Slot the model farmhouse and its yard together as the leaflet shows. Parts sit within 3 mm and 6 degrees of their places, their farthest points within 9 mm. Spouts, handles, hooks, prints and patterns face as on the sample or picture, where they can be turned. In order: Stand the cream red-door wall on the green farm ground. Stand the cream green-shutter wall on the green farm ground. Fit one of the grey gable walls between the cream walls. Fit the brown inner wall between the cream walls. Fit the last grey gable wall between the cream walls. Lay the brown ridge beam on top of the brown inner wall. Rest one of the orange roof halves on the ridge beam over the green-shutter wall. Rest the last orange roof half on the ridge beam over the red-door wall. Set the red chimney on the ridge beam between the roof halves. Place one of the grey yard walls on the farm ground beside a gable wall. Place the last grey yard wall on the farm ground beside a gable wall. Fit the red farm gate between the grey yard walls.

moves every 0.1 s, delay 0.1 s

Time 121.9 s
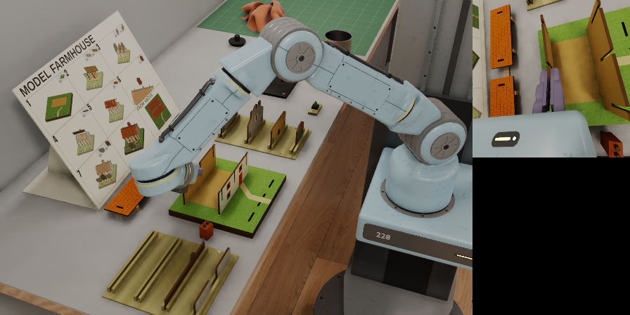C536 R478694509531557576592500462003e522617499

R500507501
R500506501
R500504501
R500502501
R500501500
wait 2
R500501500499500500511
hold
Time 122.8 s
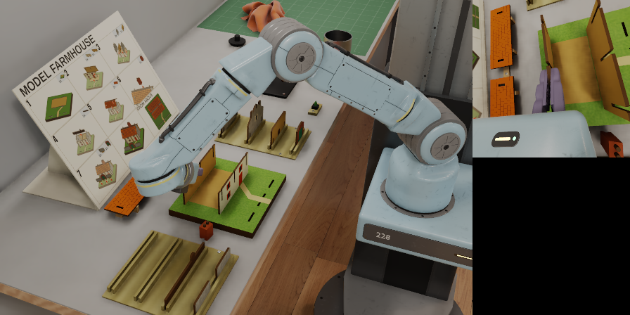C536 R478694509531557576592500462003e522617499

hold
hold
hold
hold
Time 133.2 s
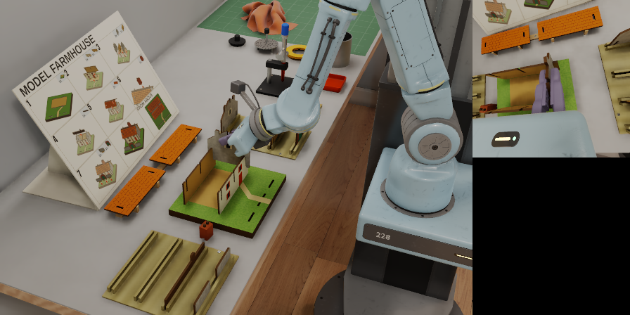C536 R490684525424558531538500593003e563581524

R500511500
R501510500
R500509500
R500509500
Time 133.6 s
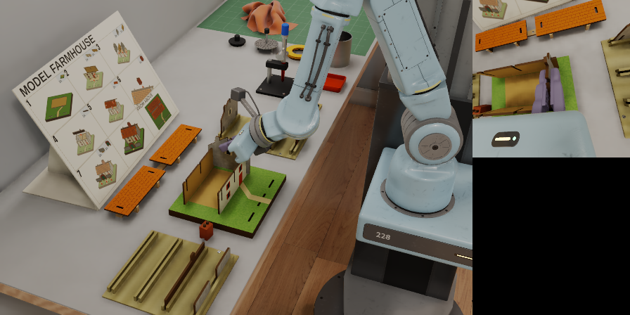C536 R490689525424558531538500593003e558584524

R499507500
R499506500
hold
hold
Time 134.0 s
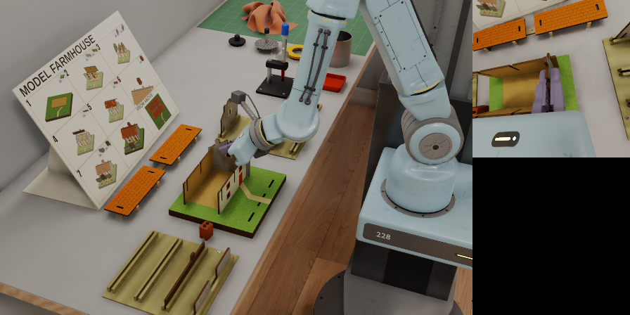C536 R490690525424557531538501593003e556585524

R500504500
R500501500
hold
hold
R500501500500500499511
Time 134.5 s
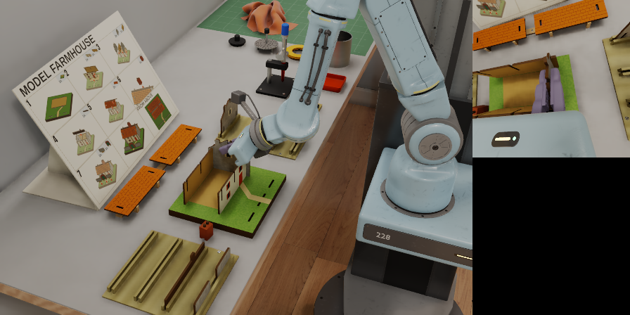C536 R490690525424557531538500593003e556585524

hold
hold
hold
hold
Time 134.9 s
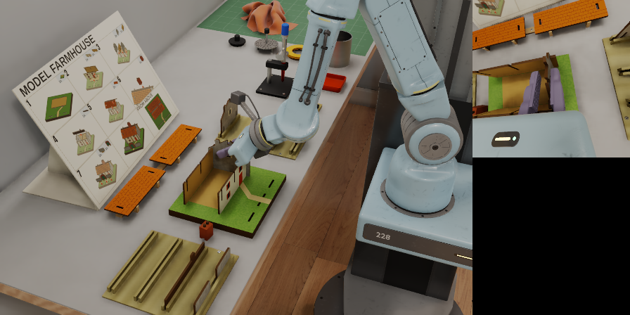C536 R490690525425558531538500593017e556585524

hold
R500494501
R501488502
R502480503
R502475503500502500500
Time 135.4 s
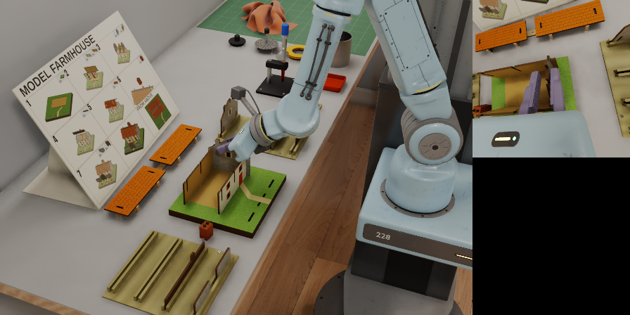C536 R491686526424558531538500593017e562582524

R504478505500506500500
R506486507500510500500
R509492510499514500500
R512495513499517500500
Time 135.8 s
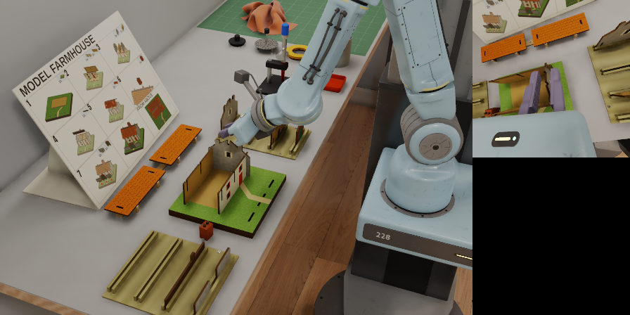C536 R493679528428558539548500588017e569579522

R513499514500518499500
R513502514500518499500
R514503514499518500500e493502501
R513503513499518500500e492503502
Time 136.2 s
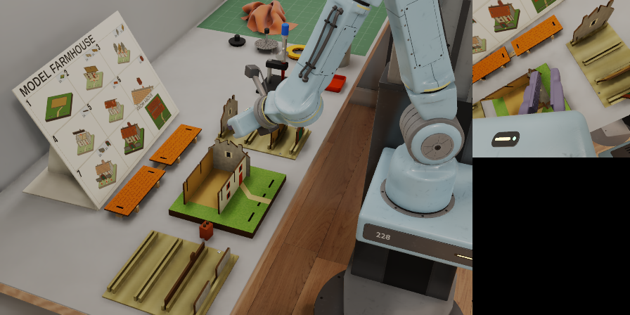C536 R498678534442559556569501572017e570579521

R514504514500519500500
R514504513500519500500
R514503513499518499500
R513503513499518499500
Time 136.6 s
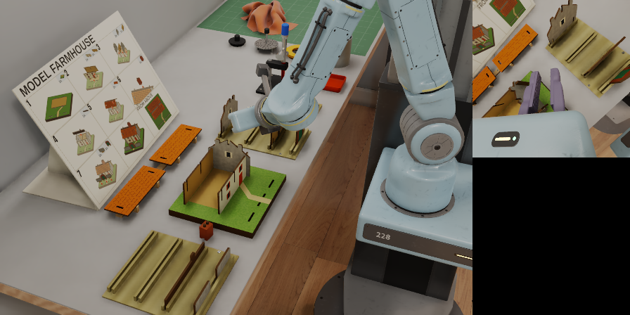C536 R505680541462560571589501546017e566580521

R513503513500518500500
R514503512500518500500
R514503512499518500500
R514503512499519499500
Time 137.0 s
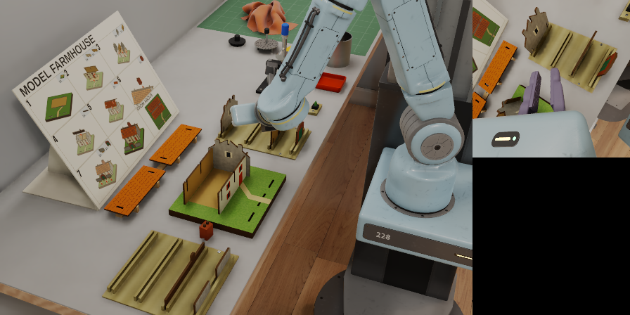C536 R511681547483561578598501520017e563582522

R514503512500518499500
R514503512500518500500
R515504512499518500500
R514504511499518499500e491504509
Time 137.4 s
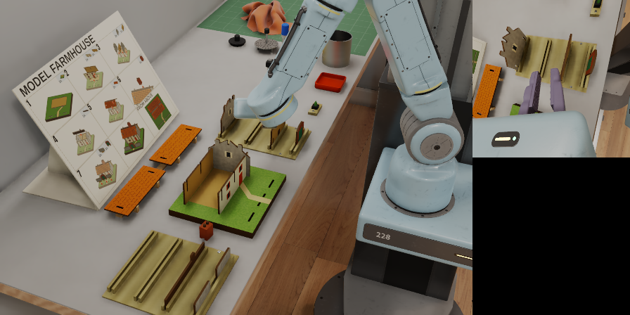C536 R517683551503561579600501496017e560583523

R514504510500518499500e491505510
R513505510500517500500e491505508
R510506508500513500500
R507507506500510500500
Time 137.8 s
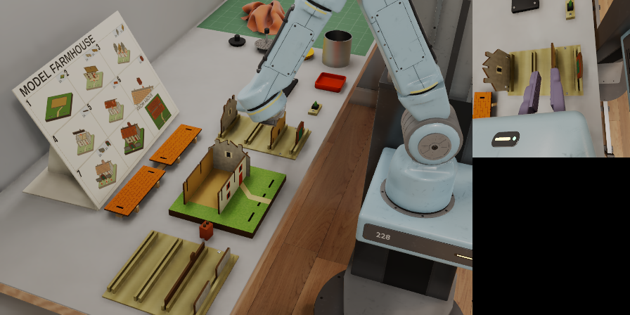C536 R523685556525561575595500469017e555585527

R504508503500506500500
R503507502499503500500
R502505501
hold
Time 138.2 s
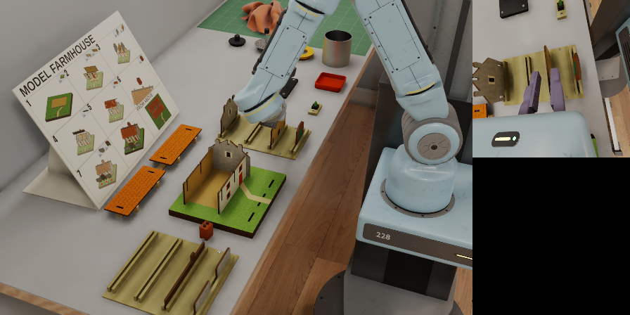C536 R524688557530562573593500462017e553587528

hold
hold
R500505503
R500510507
R501515509
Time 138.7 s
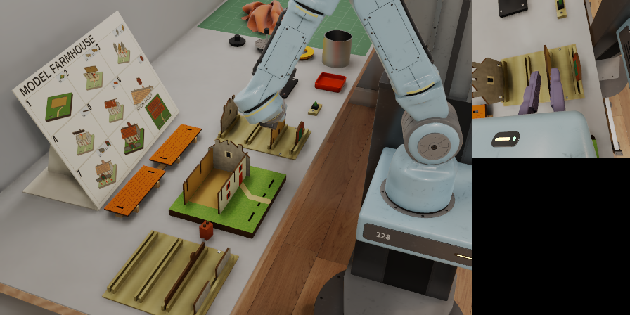C536 R524689558530562573593499463017e551588529

R502518509
R501518508
R500514507
R499508504
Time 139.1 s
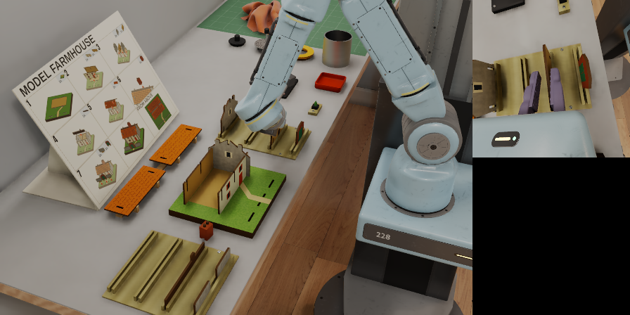C536 R525697562530562573593499463017e545592531

R499503502
hold
R500500500
R500500500500500500483
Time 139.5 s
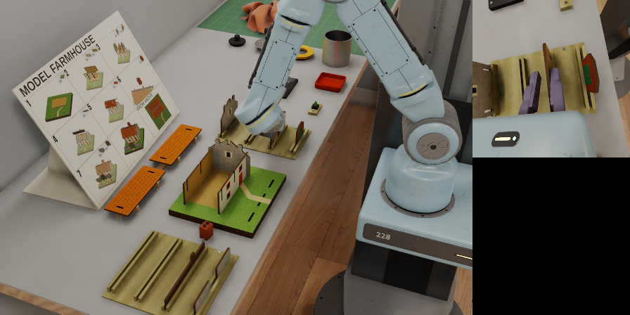C536 R524698563530562573593499463017e544592531

hold
hold
hold
hold
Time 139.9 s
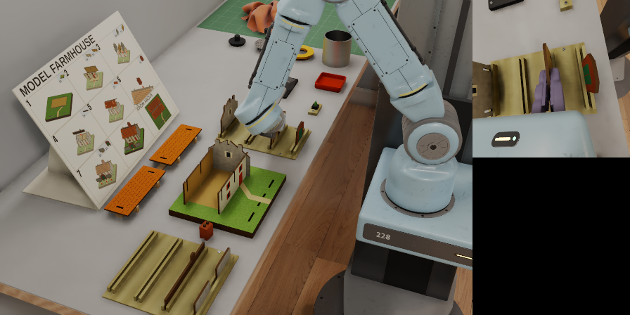C536 R524698563530562573593499463003e544592531

hold
hold
hold
R500494500
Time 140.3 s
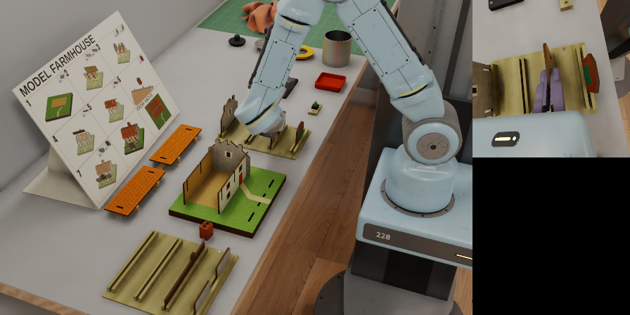C536 R524698563530562573593500463003e544592531

R500486499
R497479496500497500500
R494475492500493500500
R490476487500488500500
